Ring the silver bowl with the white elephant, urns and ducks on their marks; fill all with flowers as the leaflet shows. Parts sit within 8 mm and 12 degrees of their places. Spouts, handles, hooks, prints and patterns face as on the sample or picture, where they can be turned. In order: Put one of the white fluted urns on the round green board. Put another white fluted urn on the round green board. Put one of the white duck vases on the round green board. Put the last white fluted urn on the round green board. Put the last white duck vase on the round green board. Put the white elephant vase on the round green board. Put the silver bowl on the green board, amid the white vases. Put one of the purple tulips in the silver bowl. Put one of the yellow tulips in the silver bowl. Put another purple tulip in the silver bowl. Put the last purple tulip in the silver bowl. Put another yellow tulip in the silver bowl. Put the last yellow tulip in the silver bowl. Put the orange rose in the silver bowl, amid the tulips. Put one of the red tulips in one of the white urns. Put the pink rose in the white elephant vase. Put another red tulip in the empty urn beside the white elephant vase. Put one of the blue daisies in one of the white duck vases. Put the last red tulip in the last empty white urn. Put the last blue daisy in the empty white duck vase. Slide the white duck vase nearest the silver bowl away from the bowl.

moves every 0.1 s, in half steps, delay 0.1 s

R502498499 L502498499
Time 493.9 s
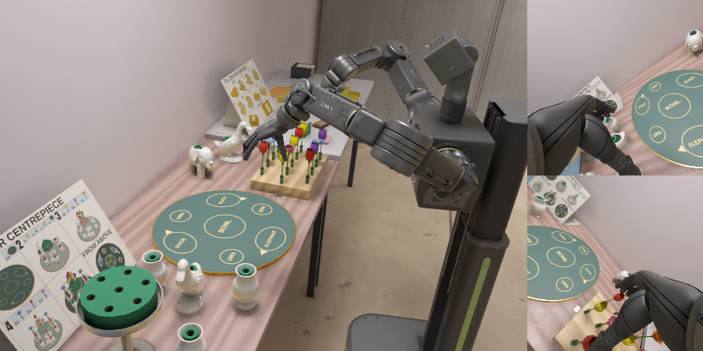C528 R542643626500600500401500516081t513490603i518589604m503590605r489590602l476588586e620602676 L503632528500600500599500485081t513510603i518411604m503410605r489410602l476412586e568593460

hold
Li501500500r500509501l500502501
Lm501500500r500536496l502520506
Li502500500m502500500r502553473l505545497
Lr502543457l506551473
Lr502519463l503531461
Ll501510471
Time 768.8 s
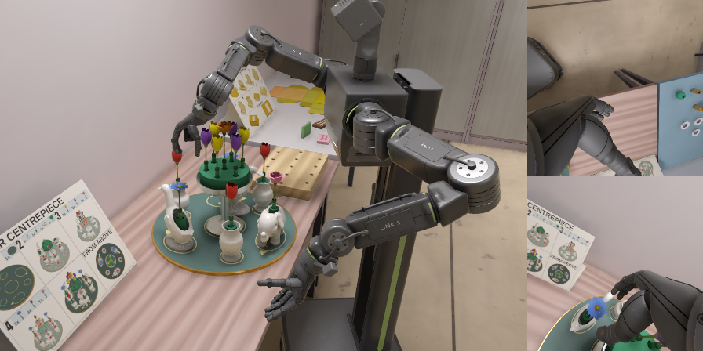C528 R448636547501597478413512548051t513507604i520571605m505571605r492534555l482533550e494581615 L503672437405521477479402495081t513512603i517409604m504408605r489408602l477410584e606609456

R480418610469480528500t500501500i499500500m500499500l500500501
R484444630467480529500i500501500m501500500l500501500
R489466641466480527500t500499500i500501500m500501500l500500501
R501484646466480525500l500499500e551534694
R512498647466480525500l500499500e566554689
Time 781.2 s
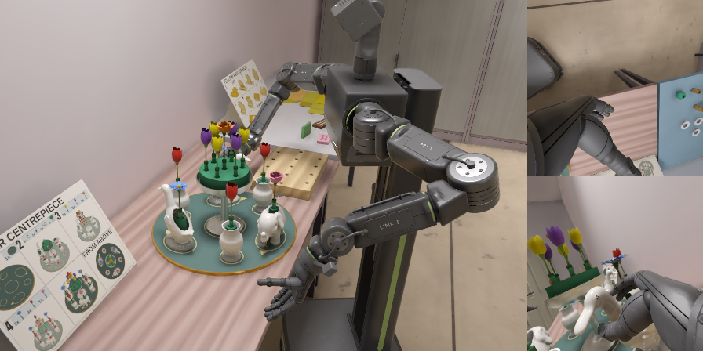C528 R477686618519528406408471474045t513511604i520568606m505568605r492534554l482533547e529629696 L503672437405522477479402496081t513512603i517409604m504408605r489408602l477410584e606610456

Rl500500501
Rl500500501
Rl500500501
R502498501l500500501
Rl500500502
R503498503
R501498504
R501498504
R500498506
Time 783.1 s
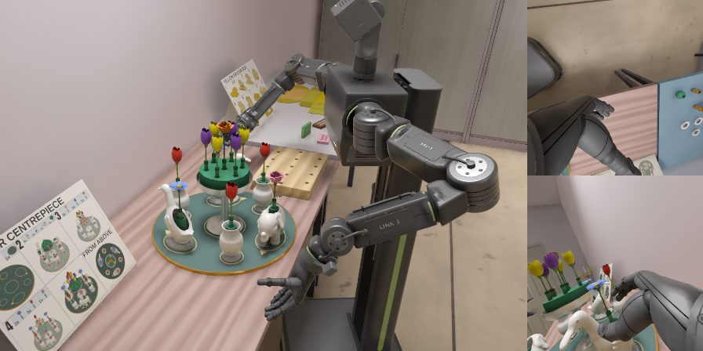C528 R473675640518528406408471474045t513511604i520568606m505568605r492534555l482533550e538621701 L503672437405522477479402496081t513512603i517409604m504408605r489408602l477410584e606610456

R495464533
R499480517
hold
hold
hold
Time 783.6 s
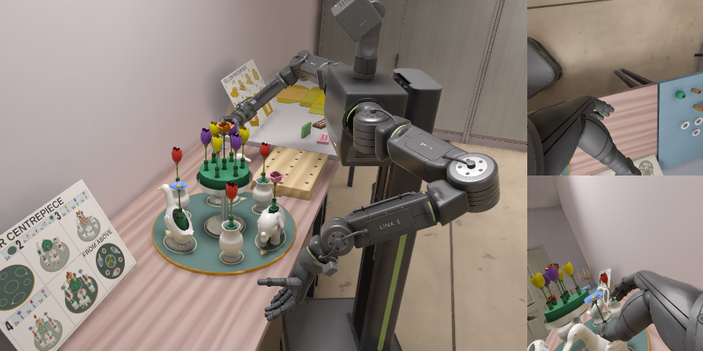C528 R472668647518528406408471474045t513511604i520568606m505568605r492534555l482533550e541619703 L503672437405522477479402496081t513512603i517409604m504408605r489408602l477410584e606610456

R502498499
hold
hold
hold
hold
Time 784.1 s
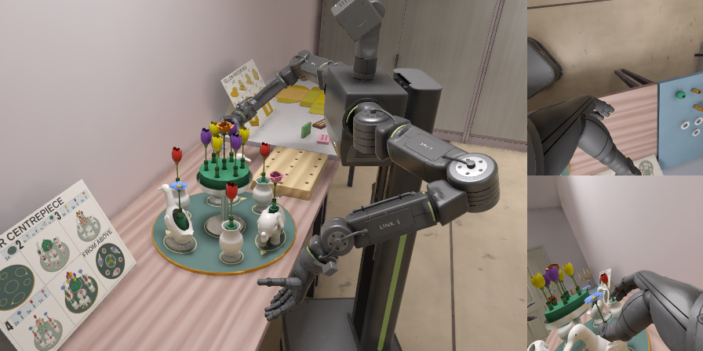C528 R472668647518527406408471474045t513511604i520568606m505568605r492534555l482533550e542619703 L503672437405522477479402496081t513512603i517409604m504408605r489408602l477410584e606610456

hold
hold
hold
hold
hold
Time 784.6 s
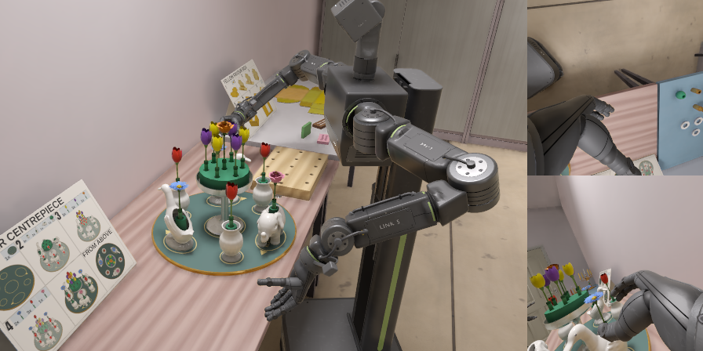C528 R472668647518527406408471474045t513511604i520568606m505568605r492534555l482533550e542619703 L503672437405522477479402496081t513512603i517409604m504408605r489408602l477410584e606610456

done
